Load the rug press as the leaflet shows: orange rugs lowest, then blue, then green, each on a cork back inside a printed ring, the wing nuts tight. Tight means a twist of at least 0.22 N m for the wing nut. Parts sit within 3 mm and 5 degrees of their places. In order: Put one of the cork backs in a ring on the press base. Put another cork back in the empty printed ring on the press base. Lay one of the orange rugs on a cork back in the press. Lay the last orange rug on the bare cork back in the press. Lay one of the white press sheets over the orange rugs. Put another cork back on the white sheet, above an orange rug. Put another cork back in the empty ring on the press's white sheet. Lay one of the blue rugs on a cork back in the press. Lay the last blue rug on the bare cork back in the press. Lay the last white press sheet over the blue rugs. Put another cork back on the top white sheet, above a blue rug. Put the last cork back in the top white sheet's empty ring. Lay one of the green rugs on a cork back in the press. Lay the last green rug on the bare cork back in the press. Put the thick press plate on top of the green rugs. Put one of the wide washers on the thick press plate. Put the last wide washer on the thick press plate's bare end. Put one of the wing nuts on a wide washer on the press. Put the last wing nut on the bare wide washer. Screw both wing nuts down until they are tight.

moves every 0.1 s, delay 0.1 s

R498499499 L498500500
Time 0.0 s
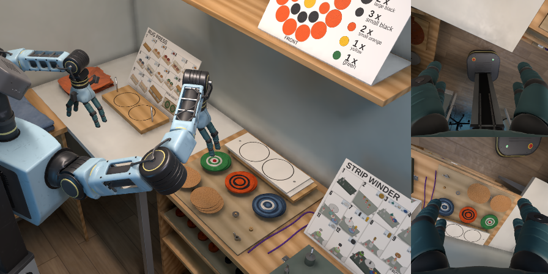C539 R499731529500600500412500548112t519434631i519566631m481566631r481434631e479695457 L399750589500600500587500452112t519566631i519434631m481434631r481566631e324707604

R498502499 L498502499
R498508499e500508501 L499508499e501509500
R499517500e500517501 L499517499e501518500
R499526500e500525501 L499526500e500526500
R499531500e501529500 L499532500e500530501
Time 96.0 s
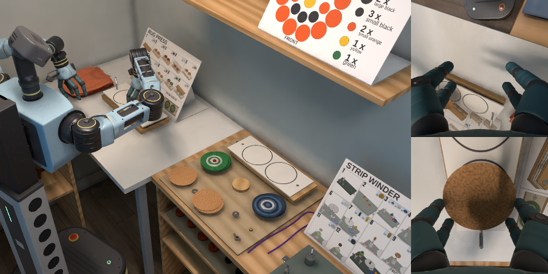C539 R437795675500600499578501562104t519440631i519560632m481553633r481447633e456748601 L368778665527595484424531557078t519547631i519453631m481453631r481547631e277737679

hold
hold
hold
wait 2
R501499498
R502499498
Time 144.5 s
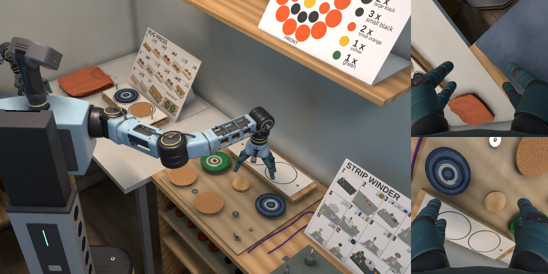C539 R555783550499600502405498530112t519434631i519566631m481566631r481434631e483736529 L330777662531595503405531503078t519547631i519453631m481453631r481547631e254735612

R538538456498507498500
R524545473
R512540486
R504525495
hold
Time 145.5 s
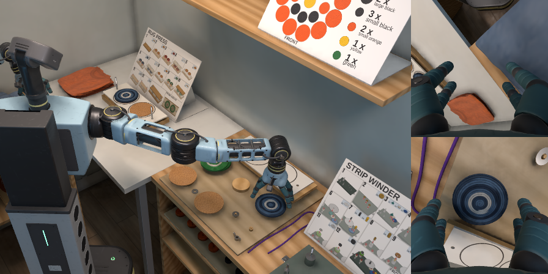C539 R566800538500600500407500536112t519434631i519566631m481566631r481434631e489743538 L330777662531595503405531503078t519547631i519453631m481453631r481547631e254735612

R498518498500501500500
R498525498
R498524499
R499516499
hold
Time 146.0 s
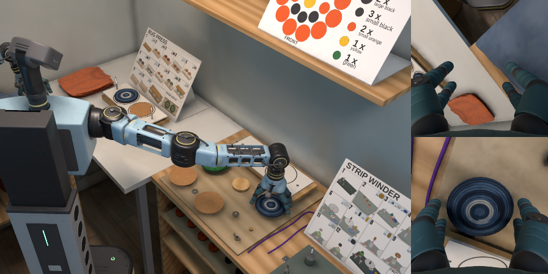C539 R566809538500600500407500537112t519434631i519566631m481566631r481434631e489747539 L330777662531595503405531503078t519547631i519453631m481453631r481547631e254735612

hold
Rt500505500i500495500m500495500r500505500
hold
hold
Rt500504499i500496499m500497499r500504499
Rt500504500i500496500m500496500r500504500
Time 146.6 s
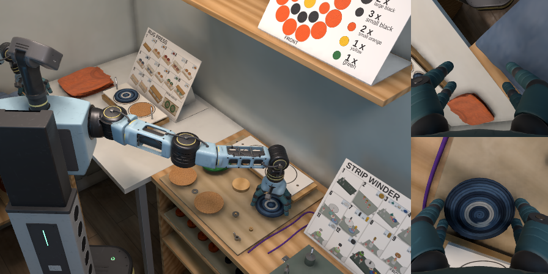C539 R566809538500600500407500537105t519439631i519561631m481561631r481439631e489747539 L330777662531595503405531503078t519547631i519453631m481453631r481547631e254735612

Rt500505500i500496500m500496500r500499500
Rt500503501i500495502m500495502r500505502
Rt500506502i500490503m500490503r500511503
Ri500489503m500489503r500513503
Rt500507502r500511502
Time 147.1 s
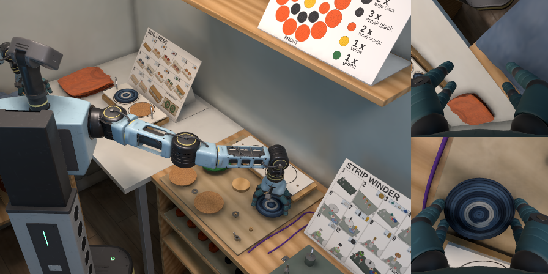C539 R566809538500600500407500537102t519441631i519559632m481560632r481441632e489747539 L330777662531595503405531503078t519547631i519453631m481453631r481547631e254735612

R498498498
R498491499
R499482499
R499476500
R499476500
R499483500
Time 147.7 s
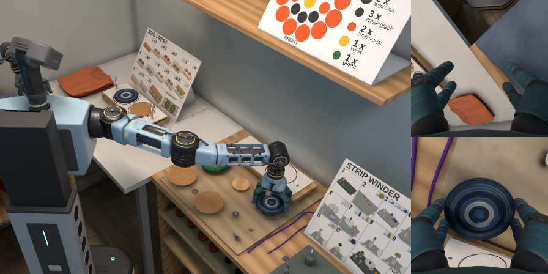C539 R565803538500600500407500537101t519442631i519559632m481560632r481441632e489744538 L330777662531595503405531503078t519547631i519453631m481453631r481547631e254735612

hold
hold
hold
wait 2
R498499499
hold
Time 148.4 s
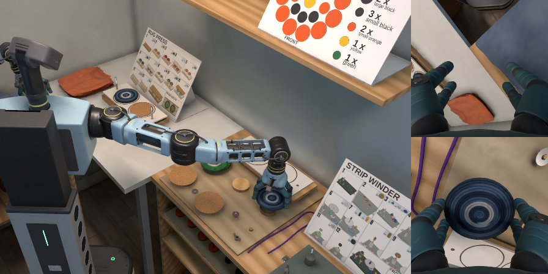C539 R565800538500600500407500537101t519442631i519559632m481560632r481441632e489743538 L330777662531595503405531503078t519547631i519453631m481453631r481547631e254735612

R498499499
hold
hold
hold
R499486500
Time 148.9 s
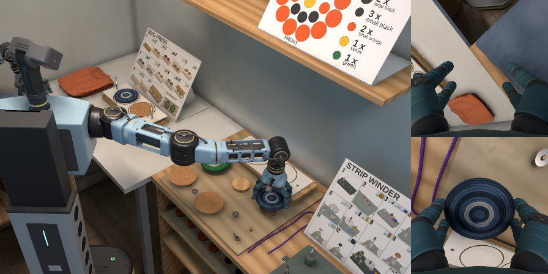C539 R565800538500600500407500537101t519442631i519559632m481560632r481441632e489743537 L330777662531595503405531503078t519547631i519453631m481453631r481547631e254735612

R497472501
R491457508
R483452516500499500500
R472461528500495500500
R463475537500490500500
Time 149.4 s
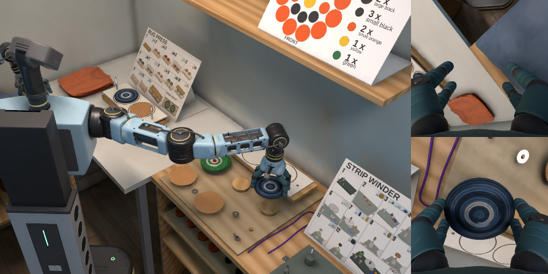C539 R562787541501600500407501536101t519442631i519559632m481560632r481441632e487738534 L330777662531595503405531503078t519547631i519453631m481453631r481547631e254735612

R456489544500488501500
R452496548501488501500
R451499550501488501500
R450500550501488502500
R450500550501489502500
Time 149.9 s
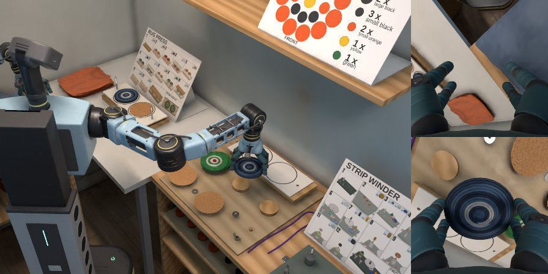C539 R542782563502600499402502518101t519442631i519559632m481560632r481441632e477737522 L330777662531595503405531503078t519547631i519453631m481453631r481547631e254735612

R450500550501489502500
R451499550501489501500
R451499550501489501500
R451499550501489501500
R451500551501489502500
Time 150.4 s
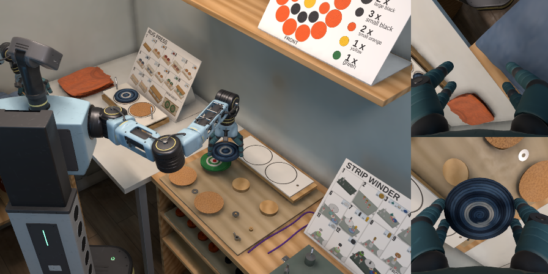C539 R521782585502600499400502502101t519442631i519559632m481560632r481441632e478737522 L330777662531595503405531503078t519547631i519453631m481453631r481547631e254735612

R451500550501489502500
R451500550500489502500
R451500550500489501500
R450500550501488501500
R450500550501488501500e523506540
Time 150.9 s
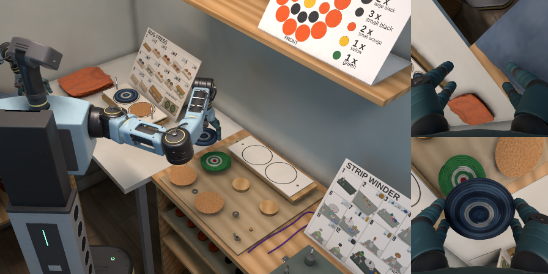C539 R501783607501600499401501486101t519442631i519559632m481560632r481441632e486736533 L330778662531595503405531503078t519547631i519453631m481453631r481547631e254735612

R451499550501489501500
R451499550501489501500
R451499550501489501500
R451500550501489501500
R451500550501489501500
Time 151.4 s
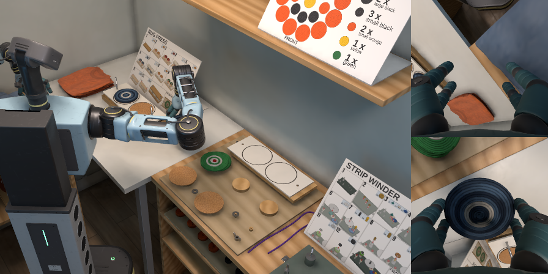C539 R482783627500600499404500471101t519442631i519559632m481560632r481441632e494738550 L330777662531595503405531503078t519547631i519453631m481453631r481547631e254735612

R451500550501489500500
R450499550501489500500
R450499550501489500500
R451500549501489501500
R451500550501489501500
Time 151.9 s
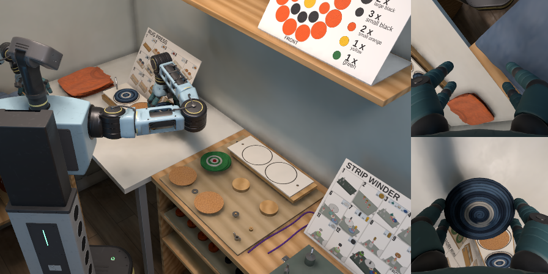C539 R460783651500600499411500454101t519442631i519559632m481560632r481441632e494743585 L330778662531595503405531503078t519547631i519453631m481453631r481547631e254735612

R451500549501489501500e475504565
R452500548501487500500e470502561
R454503546501486500500
R459515541501489500500
R465529535
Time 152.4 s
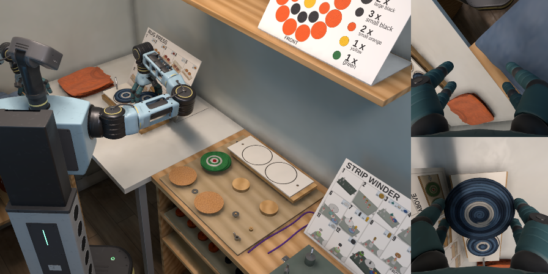C539 R440785672500600498421499439101t519442631i519559632m481560632r481441632e482745611 L330778662531595503405531503078t519547631i519453631m481453631r481547631e254735612

R477537522502497500500
R488536511502499500500
R496524502
hold
R500503499
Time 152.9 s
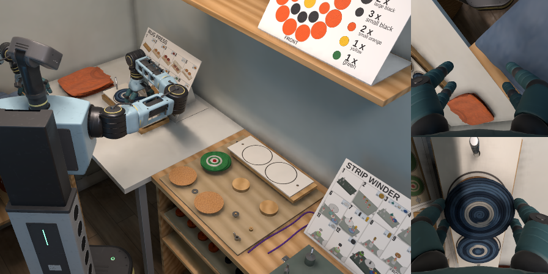C539 R434797678500600499422499437101t519442631i519559632m481560632r481441632e478750616 L330777662531595503405531503078t519547631i519453631m481453631r481547631e254735611

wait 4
R501499499
hold
R501499499
hold
hold
R501505499
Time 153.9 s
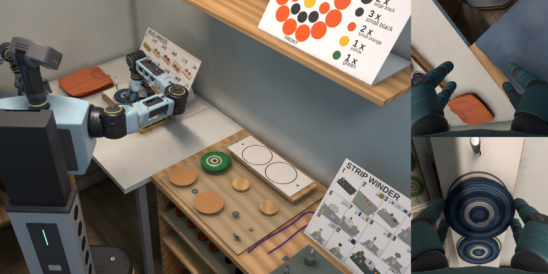C539 R434797678500600500422500437101t519442631i519559632m481560632r481441632e478750615 L330778662531595503405531503078t519547631i519453631m481453631r481547631e254735611

R502511500
R502515500
R502514500t499504501i501492502m501492502r501507502
R501509499t500501501i500497501m500497501r500502501
R500504499t500499500i500501500m500501500r500499500
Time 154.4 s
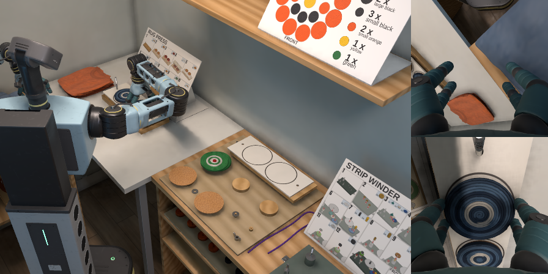C539 R435803678500600499422500437102t519441631i519559632m481560632r481440632e478752615 L330778662531595503405531503078t519547631i519453631m481453631r481547631e254735611

Rt500497500i500503500m500503500r500497500
Rt500495500i500505500m500504500r500496500
Rt500496500
hold
Rt500499500m500501500r500499500
Rt500499500i500501500m500501500r500499500
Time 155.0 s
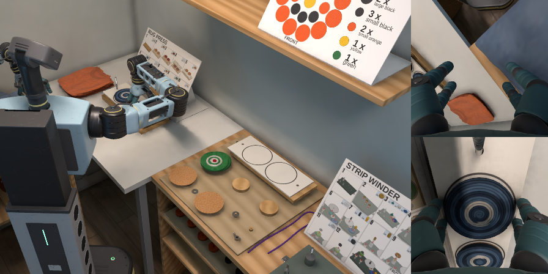C539 R435803678500600500422500437112t519435631i519565631m481565631r481435631e478752615 L330778662531595503405531503078t519547631i519453631m481453631r481547631e254735611

R500498499t500499500m500501500r500499500
R500496499m500501500
Rt500499500r500499500
R500497499
hold
hold
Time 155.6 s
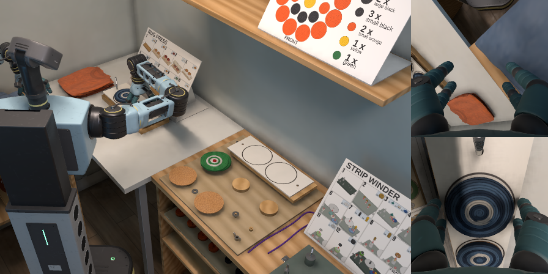C539 R435802678500600500422500437112t519434631i519566631m481566631r481434631e478752615 L330778662531595503405531503078t519547631i519453631m481453631r481547631e254735611

hold
R500489499 L502500511
R500476499t500506500i500494500m500494500r500506500 L504501525
R497458504t500512500i500488500m500488500r500512500 L507503546
R492448511500502501500 L509504561
R483452523500512505500t500510499i500490499m500490499r500510499e478481523 L511505572
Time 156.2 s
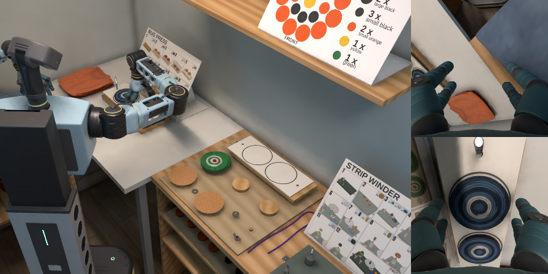C539 R435793679500600500422500437100t519442632i519558632m481559632r481441632e476748617 L331778672531595502405531503078t519547631i519453631m481453631r481547631e261735620

R474464535500523510500t500509499i500491499m500490499r500510499 L512506577501500500500
R466477547499531514500t500503501i500496501m500496501r500505501 L512505577
R461485554498534516500t500504500i500497500m500497500r500503500 L511505573502500501500
R459489556497534516500t500503500i500496500m500496500r500504500 L510504560
R461491553497532515500t500508500i500491500m500490500r500509500 L507502544
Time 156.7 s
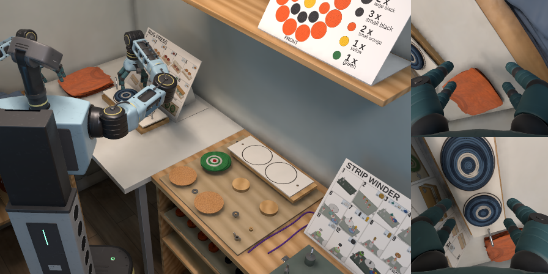C539 R422779697483599500406484470082t519451632i519549632m481549632r481451632e458743630 L336781705531595500405531504078t519547631i519453631m481453631r481547631e288736637

R467492543498526511500t500501500i500499500m500499500r500501500 L504501524
R475494531499519508500m500501500r500499500
R485497517500511505500
R493499506501506502500
R499500501 L500499499501500500500
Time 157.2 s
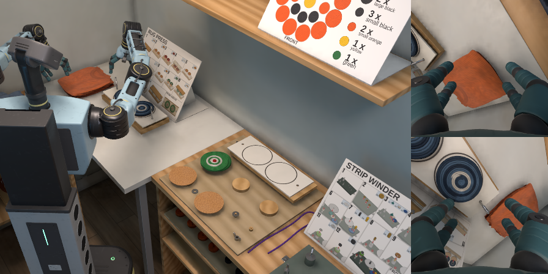C539 R410777713469595503405469501077t519454631i519547632m481546631r481453631e439738636 L338781713531595502405531504078t519547631i519453631m481453631r481547631e297736639

hold
hold
hold
B493501497
B481502492
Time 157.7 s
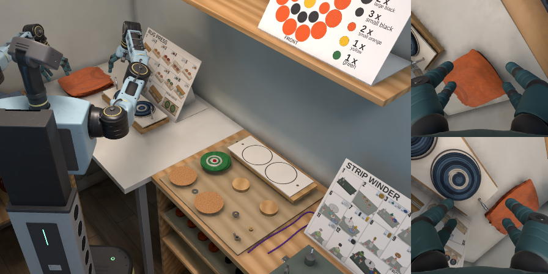C539 R410777714469595504405469502078t519453631i519547632m481547631r481453631e440739636 L338781714531595502405531504078t519547631i519453631m481453631r481547631e297736639

B467503487
B456505482
B446506478
B440507475
B436508474
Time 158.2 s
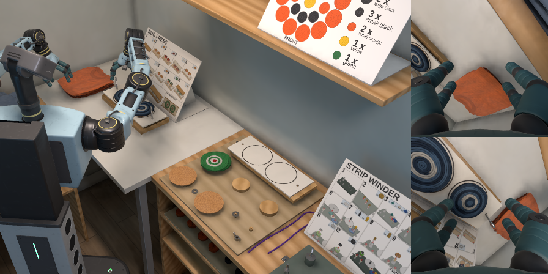C539 R417777689470595506405469508078t519453631i519547632m481547631r481453631e442739606 L345781694531595501405531510078t519547631i519453631m481453631r481547631e299736619

B437508474
B440507476
B447506479
B456505482
L500501500 B467503486
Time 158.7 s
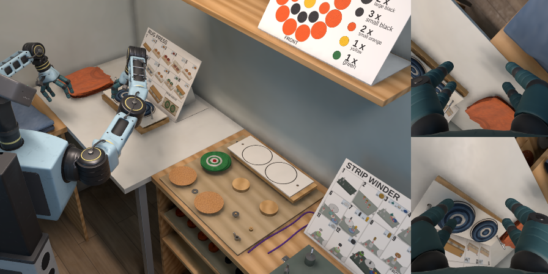C539 R423777653470595509406469516078t519453631i519547632m481547631r481453631e440739571 L352781664531595498407531518078t519547631i519453631m481453631r481547631e301736595

B480502492
B494499496
B504493491
B509484480
B513474466
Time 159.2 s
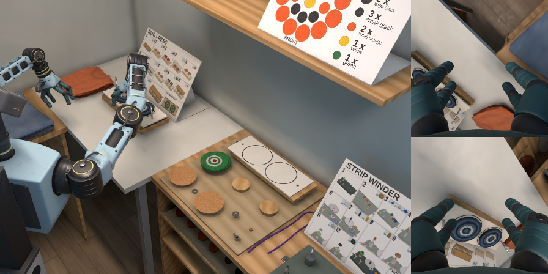C539 R428777645471595510407470520078t519453631i519547632m481547631r481453631e445738563 L357782659531595497408531522078t519547631i519453631m481453631r481547631e307736594

B517464455
B520456445
B523449436
B525443429
B527439425
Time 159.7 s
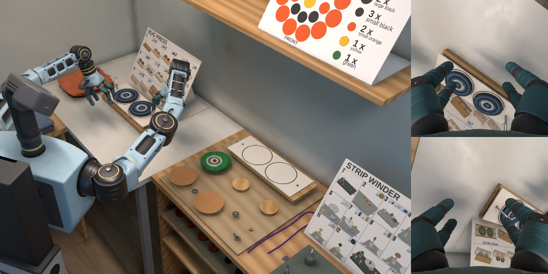C539 R480777633474595515412470537078t519453631i519547632m481547631r481453631e484739548 L413781660530595491413531539078t519547631i519453631m481453631r481547631e354736607

B527437422
B527437421
B527438422
B526441426
B524446432
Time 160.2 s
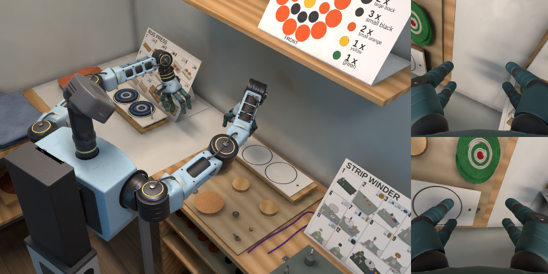C539 R550777597479595522426469560078t519453631i519547632m481547631r481453631e529739514 L493781642526595483428531562078t519547631i519453631m481453631r481547631e421736608

B522452440
B519459449
B515468459
B511478471
B506488484
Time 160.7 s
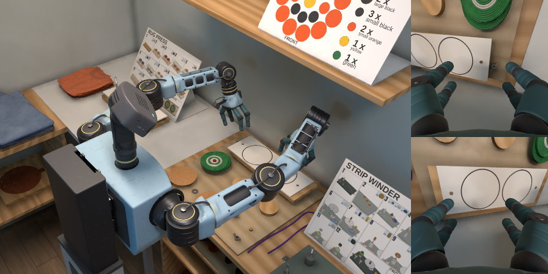C539 R591777562483595526440469573078t519453631i519547632m481547631r481453631e552739488 L543781617522595478441530575078t519547631i519453631m481453631r481547631e461736599

hold
hold
hold
hold
hold
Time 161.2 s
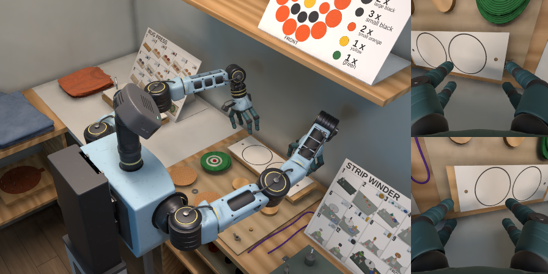C539 R592777559484595526441470574078t519453631i519547632m481547631r481453631e552739487 L546781615522595478442531576078t519547631i519453631m481453631r481547631e463736599

hold
hold
hold
R497507499 L497507500
R496516499 L497516500
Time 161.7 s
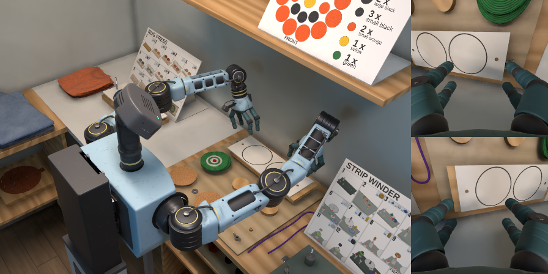C539 R593777559484595526441469574078t519453631i519547632m481547631r481453631e552739487 L547781615522595478442531576078t519547631i519453631m481453631r481547631e463736599

R495528500 L496528501
R494534501500499500500 L496533502500499500500
R495532500 L496532502
R495525500 L496525502
R496515499 L497515501
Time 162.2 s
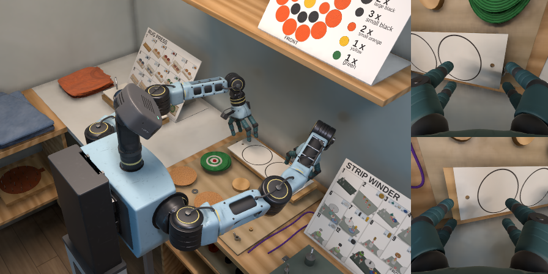C539 R591789560484595526440470574078t519453631i519547632m481547631r481453631e554746485 L546793616522595478442531575078t519547631i519453631m481453631r481547631e461742600

hold
L498502499
hold
hold
hold
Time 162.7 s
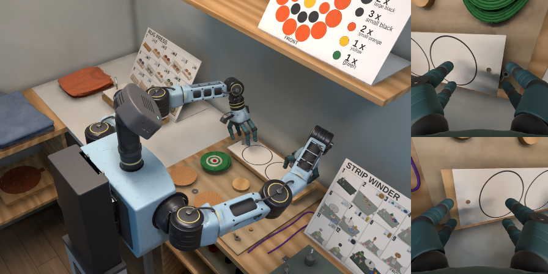C539 R591792560484595526440469574078t519453631i519547632m481547631r481453631e554747484 L545796616522595478442531575078t519547631i519453631m481453631r481547631e461743600

hold
hold
R498499498
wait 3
R504503492 L499494499
R509508486 L499489499
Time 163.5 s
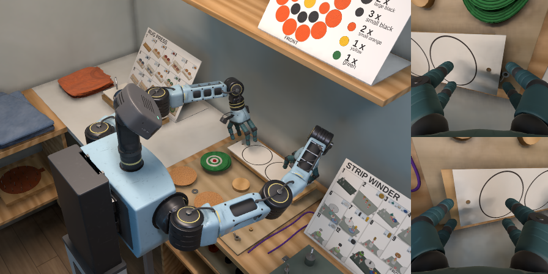C539 R591792560484595526440470574078t519453631i519547632m481547631r481453631e554747484 L545796616522595478442531575078t519547631i519453631m481453631r481547631e461743600

R513511482 L500486500
R513511482 L501488500
R509508487500500501500 L501492500
hold
R499500497500500500500
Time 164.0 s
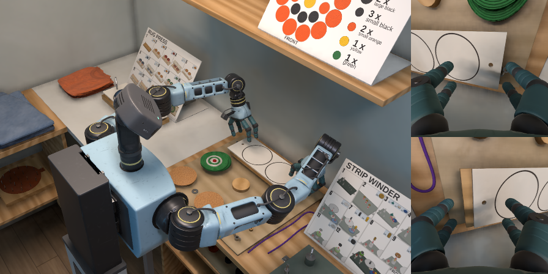C539 R596796554483595526440469574078t519453631i519547632m481547631r481453631e555749481 L546792617522595478442531575078t519547631i519453631m481453631r481547631e463741599

R498499499
hold
R499501499 L499500499
R498508499 L499508499
R498517499 L499517499
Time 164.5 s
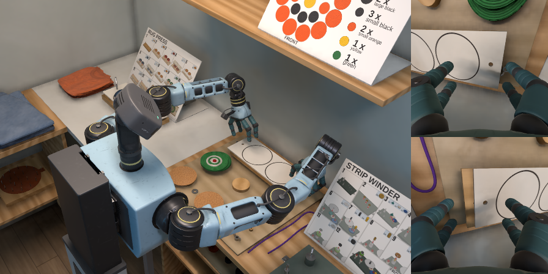C539 R596797554483595526440469574078t519453631i519547632m481547631r481453631e555750481 L546792617522595478442531575078t519547631i519453631m481453631r481547631e463741599

R498522499 L498523499
R499523499 L498523499
R499515498 L498515499
R498507498 L499507498
R498501498 L505501491
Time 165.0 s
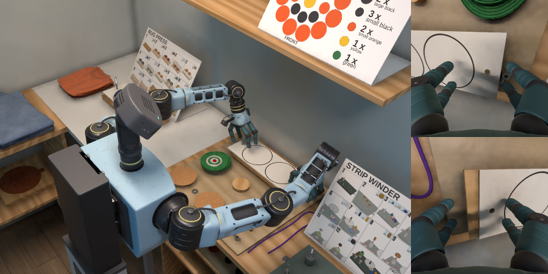C539 R596805554483595526440469574078t519453631i519547632m481547631r481453631e555753481 L546800617522595478442531575078t519547631i519453631m481453631r481547631e463745599

L511500483
L516499477
L516499477
L511499483
R498499499 Lt500498500
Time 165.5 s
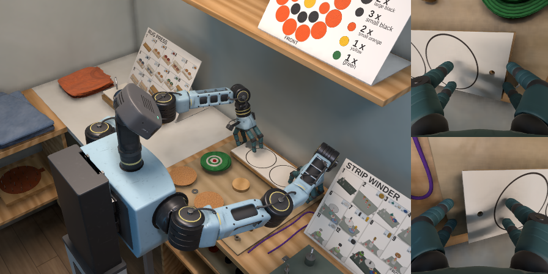C539 R596805554483595526440469574078t519453631i519547632m481547631r481453631e555753481 L552800609522595478442531575079t519548631i519453631m481453631r481548631e468745594

R495499503
R492499507
R492499507
R495498503 Lt500498501
R497494500r500501500
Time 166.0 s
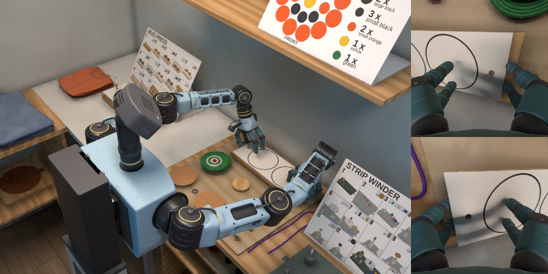C539 R595805556483595526440469574078t519453631i519547632m481547631r481452631e554753482 L553800609522595478442531575078t519548631i519453631m481453631r481548631e468745594

R497488499m500499500
R497485499
R497485500
R498489499
R498494500 L498500499t500497500
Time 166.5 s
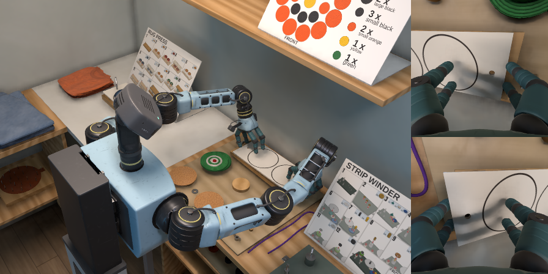C539 R594800556483595526440469574079t519452631i519547632m481546631r481451631e555751482 L553800609522595478442531575079t519548631i519453631m481453631r481548631e468745594

R495497504 L495500503
R491499509 L491500508
R487499512 L488500511
R487499512 L488500511t500498500
R490499508 L491500507
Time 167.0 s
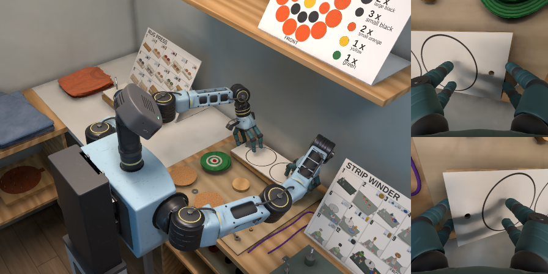C539 R592800559483595526440469574079t519452631i519547632m481546631r481451631e554751484 L550800612522595478442531575078t519547631i519453631m481453631r481548631e466745596

L495500503
R497499501 L497506500
L498511500
L498511499
Lr500499501
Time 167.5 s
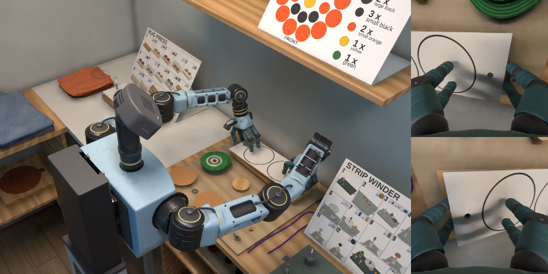C539 R591800561483595526440469574079t519452631i519547632m481546631r481451631e553751485 L549803614522595478442531575078t519547631i519453631m481453631r481548631e466746597

L500504497
L501504495r500498501
L501503495
R498498498 L500499496
R498494499 L500489497r500497500
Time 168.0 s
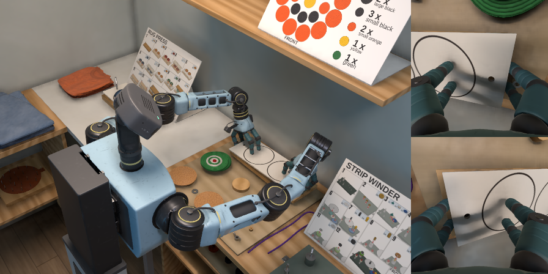C539 R591800561483595526440469574080t519451631i519547632m481546631r481451631e553751485 L549805613522595478442531575078t519547631i519453631m481453631r481549631e466747596

R498490499 L499479498
R497486499 L499471498r500496500
R497486499e499492502 L498470498t500497500
R497490499e499493502 L498478497
Re499494503 Lr500496500
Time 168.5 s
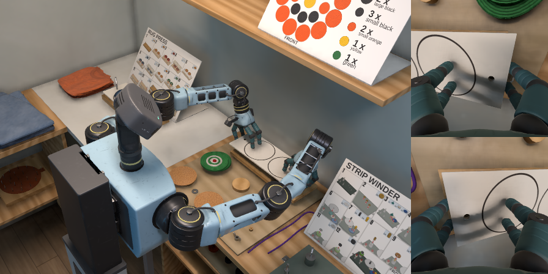C539 R591795560483595526440469574080t519451631i519547632m481546631r481450631e553749485 L550796613522595478442531575078t519547631i519453631m481453631r481548631e466743597

hold
hold
Lr500496500
R497497499 L499496498i500501500m500501500
R494487498 L495487496i500502500m500502500r500497500
R490477496 L491477495t500498500
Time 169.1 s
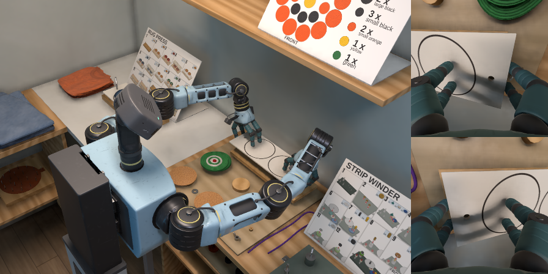C539 R591794560483595526440469574080t519451631i519547632m481546631r481450631e554748484 L549794613522595478442531575078t519547631i519453631m481453631r481548631e465742597

R484467494 L487467494
R479464492500501500500 L485463494499501499500
R472470488500506500500 L485469495499506500500
R466479485500510500500 L486479497499511500500
R460490482500514500500 L488489498500514500500
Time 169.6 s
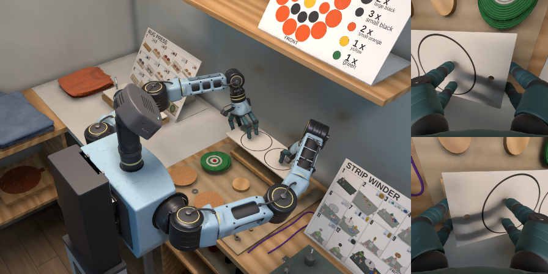C539 R583782558485595527443470576080t519451631i519547632m481546631r481450631e558747474 L544782612521595477444531577077t519548631i519454631m481454631r481548631e459737602

R458496482500515501500 L490495499500515500500
R460499483500514501500 L491498499500515500500
R465499486500512501500 L493499498500513500500
R477499490500508501500 L495499498500509500500
R488499495
